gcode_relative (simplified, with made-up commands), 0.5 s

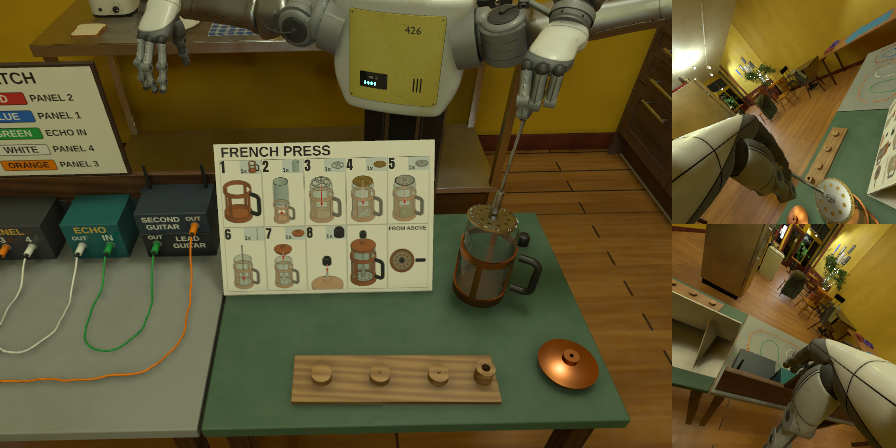R 382 -411 325, 0 0 -100, 100 0 0, 104, tips 9 -10 133, 25 112 135, 7 113 135, -11 113 131. L 468 283 377, 23 -3 -97, -94 25 -23, 0, tips 18 -42 122, 20 -58 123, 7 -49 68, -11 -47 60. Base. Camera 1242 218 803, -71 -23 -67, -30 95 -2

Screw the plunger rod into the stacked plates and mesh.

T1 G91 G1 X0.4 Y0.0 Z-0.1
T2 G91 G1 X-1.2 Y1.6 Z0.2 A-0.3 B0.2 C0.0 S0.0
